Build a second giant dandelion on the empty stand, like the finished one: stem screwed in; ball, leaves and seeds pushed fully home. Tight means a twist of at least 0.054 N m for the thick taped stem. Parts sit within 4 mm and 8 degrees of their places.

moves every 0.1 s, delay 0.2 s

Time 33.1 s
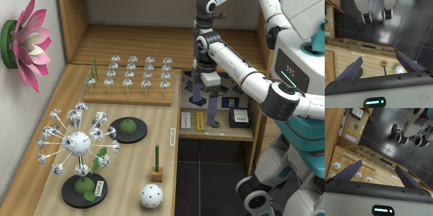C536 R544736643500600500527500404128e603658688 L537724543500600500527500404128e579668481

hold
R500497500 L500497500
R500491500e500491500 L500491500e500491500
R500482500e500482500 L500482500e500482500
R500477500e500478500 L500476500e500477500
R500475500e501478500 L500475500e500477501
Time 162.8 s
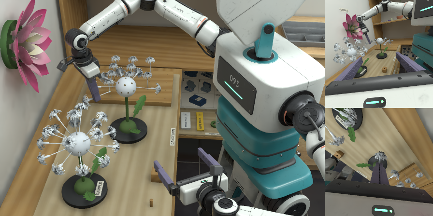C536 R442736577516598509445501583001e489648613 L513715477462517591592500539128e609693394

R505500504
hold
hold
hold
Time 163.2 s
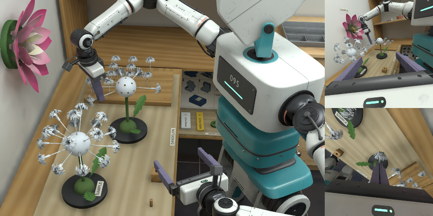C536 R445737579516598509445501583001e491648617 L513715478461517591592500539128e609693394

R504499502
R507499504500501501500
R507499504
R505498503
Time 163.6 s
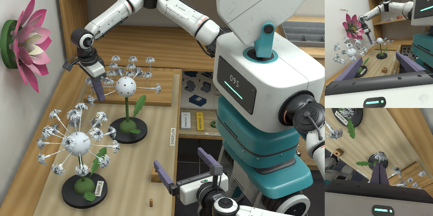C536 R445736579516598509445502583001e491648618 L513715477461517591592500539128e609693394

R505500504
R507500505
R508500505
R507500505
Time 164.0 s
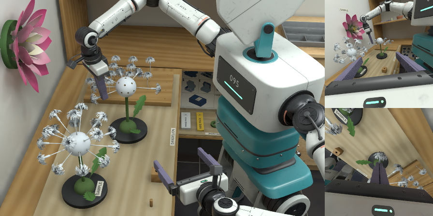C536 R447736581515599508445501584001e494648621 L512715478462517591592500539128e609693394

R504500503
hold
R501500500
hold
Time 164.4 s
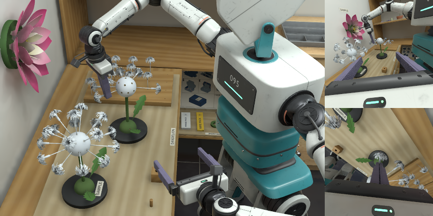C536 R451736583515599508445501584001e495648624 L513715478461517591592500539128e609693394

R501500500500500499513
hold
hold
hold
hold
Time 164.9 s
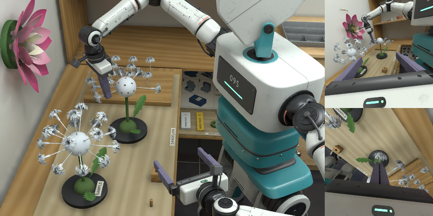C536 R451736583515598508445502584013e495648624 L513715478461517591592500539128e609693394

hold
R498492499
R497483499e502498501
R494475500498499501500
R490471502495499501500
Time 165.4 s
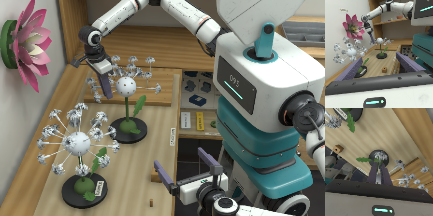C536 R451736583516598508445502584014e495648623 L513715478461517591592500539128e609693394

R481475511485497502500
R476483521475494504500
R480491529469493508500
R488495533468495511503
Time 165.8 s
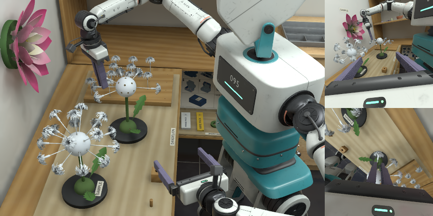C536 R446723584513599498443509582014e499648627 L513715477461517591592500539128e609693394

R498495534470497514500
R505493533473499517504
R512494533477501518500e544582518
R518496535480504519500e545576506
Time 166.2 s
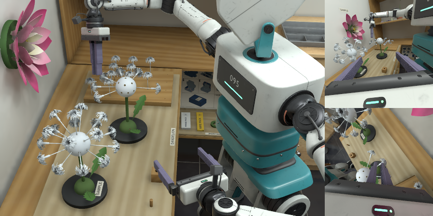C536 R440720598500588453433535566014e513670646 L513715478462517591592500539128e609693394

R523497539483507519500
R528500543485509520500
R532505545487511520503
R535510544490512518500
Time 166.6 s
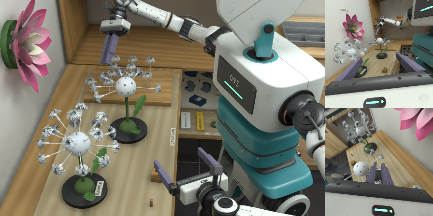C536 R447717614473565429426534559018e533704650 L513715478462517591592500539128e609693394

R536514542493513517500
R536518541495515515500
R536523539497516514500
R536528537499516512500
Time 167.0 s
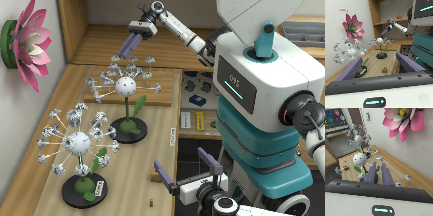C536 R462721633444540428430522567021e554726639 L513715478462517591592500539128e609693394

R535533534500517510503
R534537532501517508500
R532541529502517507500
R529545525503518505500
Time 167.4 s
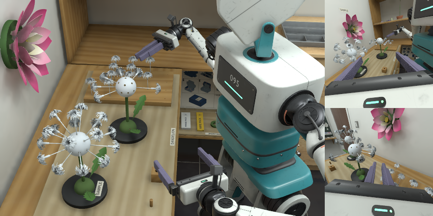C536 R478733649421525444446512583021e569737625 L513715478462517591592500539128e609693394

R526549521504518503500e510515465
R520552517504518501500e504515466
R512550512504516500500e500512470
R501540507503511499500e495509479
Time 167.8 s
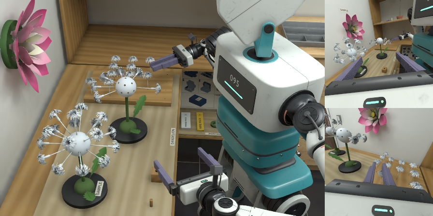C536 R490750659408519465466506594024e576744610 L513715478461517591592500539128e609693394

R490527502502507499500
R478516499
R474508497
R477504497
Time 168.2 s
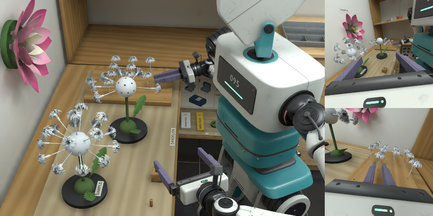C536 R493770664403520486486501599024e574749600 L513715478461517591592500539128e609693394

R484502498
R493501499
hold
hold
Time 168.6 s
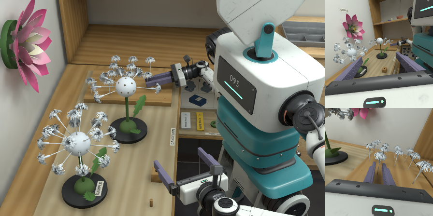C536 R483773663403520487487500599024e569750600 L513715478461517591592500539128e609693394

R500500500
R500500500500500500476
hold
hold
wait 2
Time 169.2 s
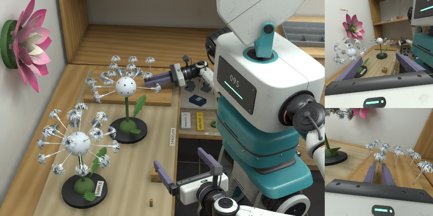C536 R482774663403521487487500599016e569750600 L513715478461517591592500539128e609693394

hold
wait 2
R500492500
R500483500
R499474500e503499500
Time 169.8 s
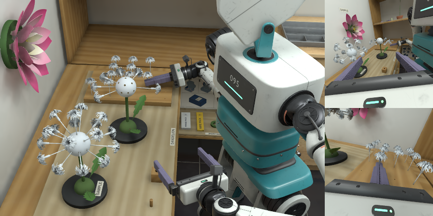C536 R482773663403521487487500599001e569750600 L513715478461517591592500539128e609693394

R497465499502498500500e502498503
R489456497505494500500e500496513
R480450493509490500500
R474449485512486500500
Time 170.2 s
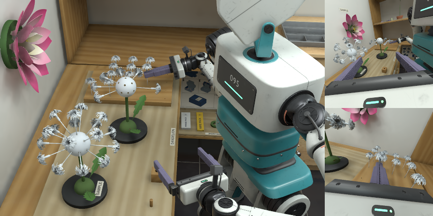C536 R481760662403521486485498599001e571749600 L513715478461517591592500539128e609693394

R471451478513484499500
R471454471513483497500e487487533
R473457465514484496500e484486532
R476460460514484496500
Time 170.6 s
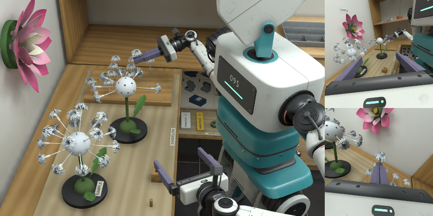C536 R471741657407526472467483593001e569745612 L513715478461517591592500539128e609693394

R478463456513485495500
R481468452514485494500
R483472449515485493500
R486476446515485492500
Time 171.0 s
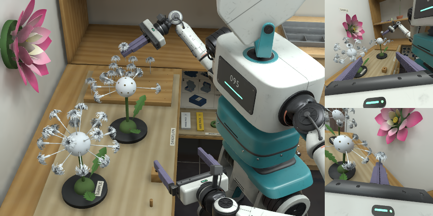C536 R459721637420542457442467575001e562738627 L513715478461517591592500539128e609693394

R490481444515486491500
R494486442517486491500
R498491440518485491500
R503498440519486490500
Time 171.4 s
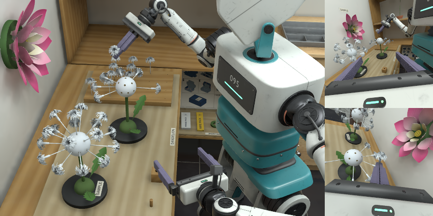C536 R453712612438563454423461551001e551724641 L513715478461517591592500539128e609693394

R508505441520486489500
R514512445521486489500
R518517450522487490500
R522522456522488491500
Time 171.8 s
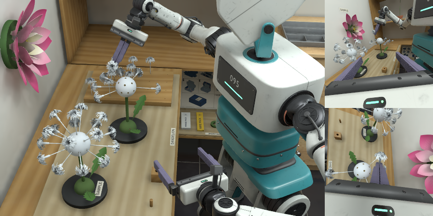C536 R455712586459584466409464521001e532701650 L513715478461517591592500539128e609693394

R525525462523488491500
R528530468524488491500e451430458
R530535473525487492500e450443444
R526534483521489494500
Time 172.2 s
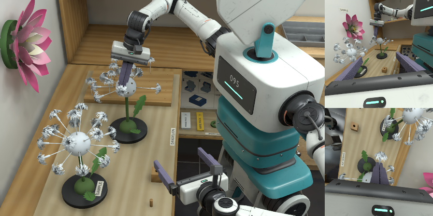C536 R465722569476597494403475493001e512667645 L513715478461517591592500539128e609693394

R515525496514493496500
R505515506507496498500
R500508511
R498503511
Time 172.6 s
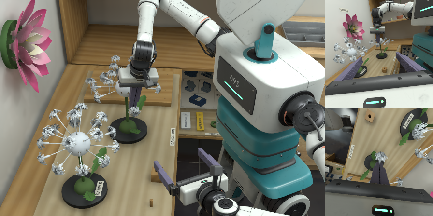C536 R474735563483597519404488474001e495649623 L513715477461517591592500539128e609693394

R497500509
R497500506
hold
hold
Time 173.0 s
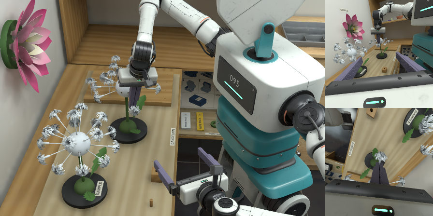C536 R474736568483597519404488474001e496651626 L513715478461517591592500539128e609693394

hold
R500499501
R499499504500499500500
R499499505
R499499505
R498499505
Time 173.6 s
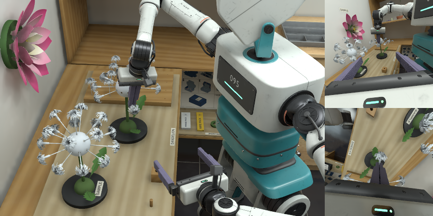C536 R473736569483597519404488473001e497652628 L513715477461517591592500539128e609693394

R498499505
R498500506
R498501508
R498501508
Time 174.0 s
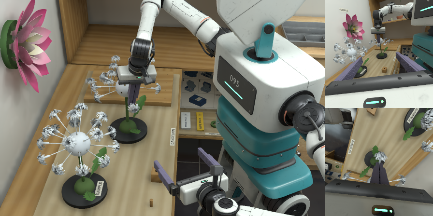C536 R473736570483597518405488473001e498653630 L513715477461517591592500539128e610693394

R499500506501500500500
R498500506
R498499505
hold
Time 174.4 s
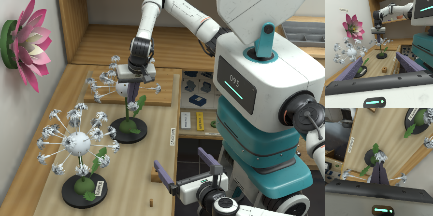C536 R472736573483597519405488473001e500655632 L513715478461517591592500539128e609693394

hold
R500500500500500500513
hold
hold
hold
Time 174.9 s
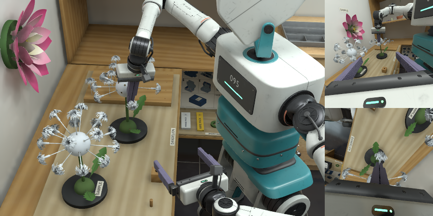C536 R472736575483597519404489473001e501655633 L513715477461517591592500539128e609693394

hold
hold
R501492499
R502484497
R502475496499500500500
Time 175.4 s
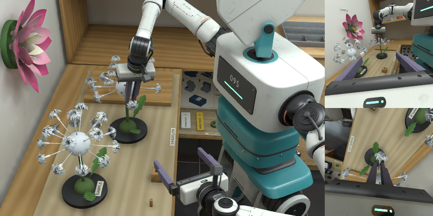C536 R472736575483597519404489473014e501655633 L513715478461517591592500539128e609693394

R498470498496501499500e508501508
R484473506487504498500
R470479516478507497500
R465484528471509498500
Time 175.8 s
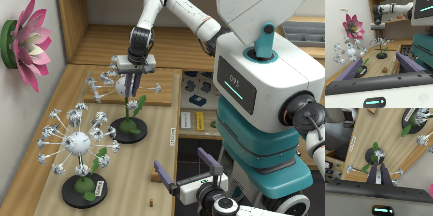C536 R472726573483597517404488473014e503654635 L513715477461517591592500539128e609693394

R467488536467509500503
R475488543466510503500
R484488548467512504505
R494491552469513506500
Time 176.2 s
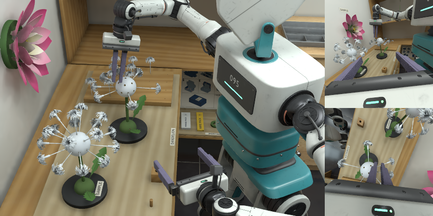C536 R460718582486598483402484489014e519678649 L513715478462517591592500539128e609693394

R501496554472514507500
R507504554475515507500e539545488
R512510553477516507500e542535488
R515517552480517506500e544528488
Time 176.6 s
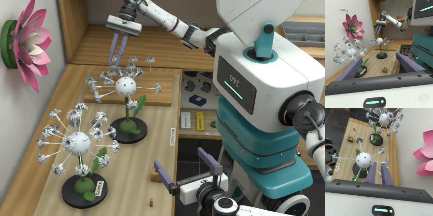C536 R455714607470573439405477520019e535710647 L513715478462517591592500539128e609693394

R517524549482516506504e540526484
R517531544484516506500
R518537539485517505500
R517543534487517504500
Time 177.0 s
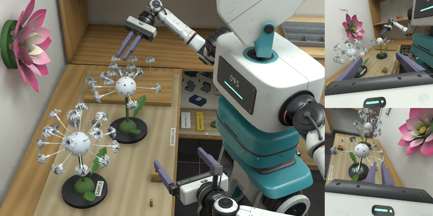C536 R461721629447546429415479549019e553724641 L513715478462517591592500539128e609693394

R517547530488516503500
R515550525489516502500
R513553520490516502500
R508555514491515501500
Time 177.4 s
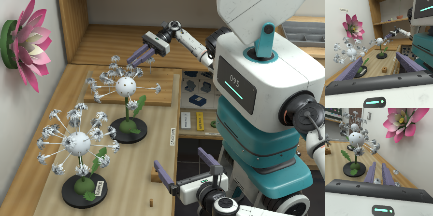C536 R469739645427527437432487572023e563735629 L513715478461517591592500539128e609693394

R503555508493514500500e498516475
R496545502495511499500e494513479
R489531497497507499500e493510486
R481518492499503499500e490507491
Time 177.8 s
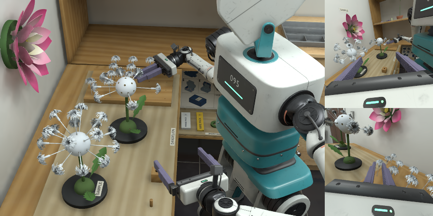C536 R473760651415517450448496586023e566743618 L513715478461517591592500539128e609693394

R476509488
R478504489
R483502492
R491501496
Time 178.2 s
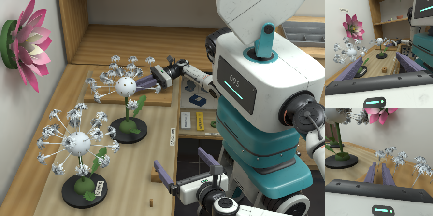C536 R465773648411516457456500590023e561746613 L513715478461517591592500539128e609693394

hold
hold
hold
hold
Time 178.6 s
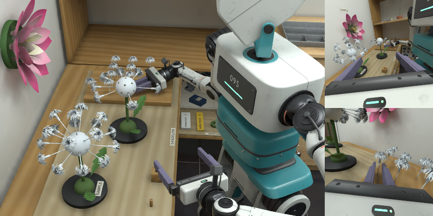C536 R461773646411516457456500590023e559747612 L513715478461517591592500539128e609693394

R500500500499500500477
hold
hold
hold
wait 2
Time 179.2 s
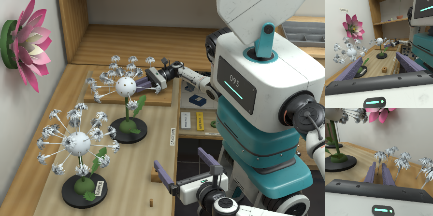C536 R461774646411516457456500590015e559747613 L513715478461517591592500539128e609693394

hold
hold
R500492500
R500482500
R499471500501500500500
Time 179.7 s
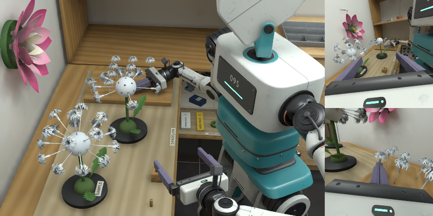C536 R461773646411516457456500590001e559747613 L513715478461517591592500539128e609693394

R497462499502499499500
R492452496504495498500e501493513
R485445492506491496500e493487524
R480445487509489493500e488481534
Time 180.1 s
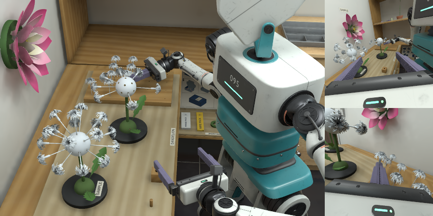C536 R460759646412518456455499589001e563746613 L513715478461517591592500539128e609693394

R478448480511487491500
R478452473512486490500
R479456467513487488500
R481462461515487486500
